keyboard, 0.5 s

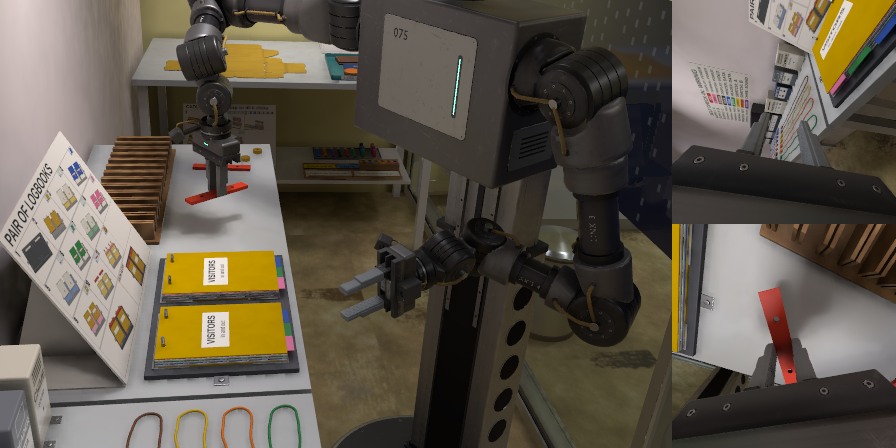R -224 676 1466, 0 100 0, -68 0 74, 23. L 52 647 996, -82 10 -57, 8 100 5, 40. Base. Camera 1616, 2 46 89, 100 -5 0

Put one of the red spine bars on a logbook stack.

R> s119 q15 x11
